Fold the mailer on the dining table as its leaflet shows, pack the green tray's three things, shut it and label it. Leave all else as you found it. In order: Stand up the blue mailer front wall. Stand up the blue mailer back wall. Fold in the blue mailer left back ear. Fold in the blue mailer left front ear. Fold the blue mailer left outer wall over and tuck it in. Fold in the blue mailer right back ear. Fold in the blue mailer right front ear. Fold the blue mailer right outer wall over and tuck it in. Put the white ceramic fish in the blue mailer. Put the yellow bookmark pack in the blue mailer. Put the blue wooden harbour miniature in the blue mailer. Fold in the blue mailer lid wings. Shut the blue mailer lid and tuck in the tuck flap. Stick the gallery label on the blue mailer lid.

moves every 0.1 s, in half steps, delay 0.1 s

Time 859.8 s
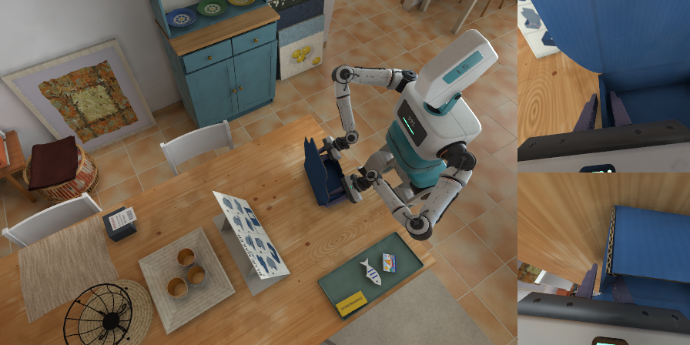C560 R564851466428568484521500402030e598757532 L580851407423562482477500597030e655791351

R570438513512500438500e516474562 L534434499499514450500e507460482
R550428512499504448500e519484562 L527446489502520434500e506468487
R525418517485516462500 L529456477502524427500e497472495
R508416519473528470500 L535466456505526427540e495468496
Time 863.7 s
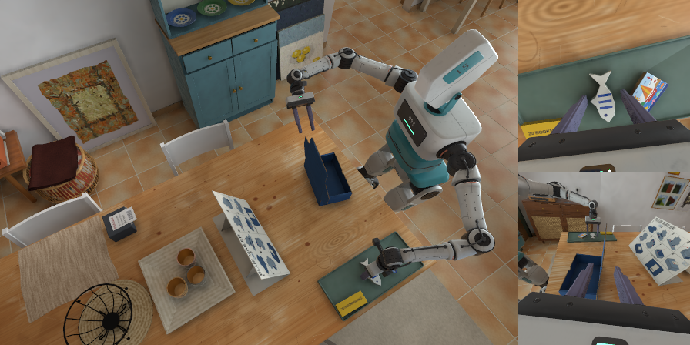C560 R555791472521546414402502478050e607763565 L622857322500600500590500544080e695775332

L500500500500500500497
hold
L500500500500500500497
hold
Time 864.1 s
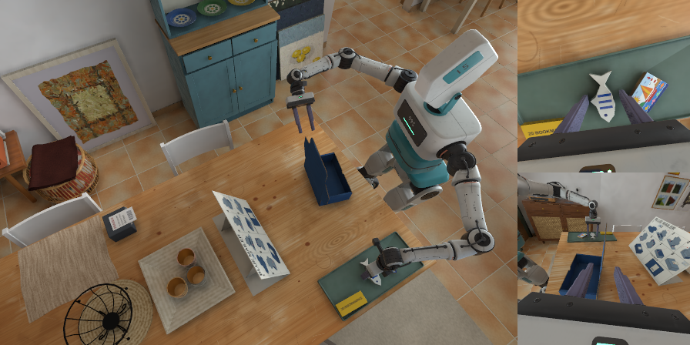C560 R555791472521546414402502478050e607763565 L622857322500600500590500544074e695775332

L500500500500500500497
hold
L500500500500500500497
hold
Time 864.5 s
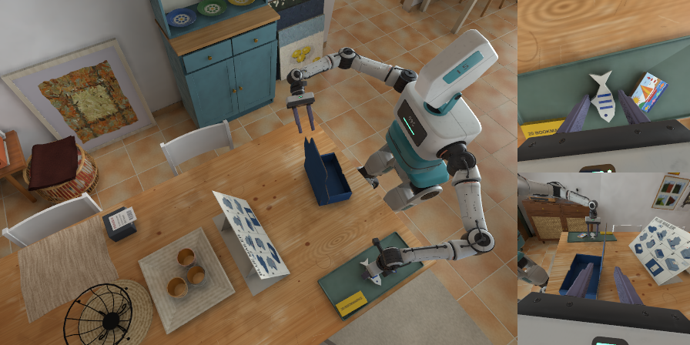C560 R555791472521546414402502478050e607763565 L622857322500600500590500544068e695775332

L500500500500500500497
hold
L500500500500500500497
hold
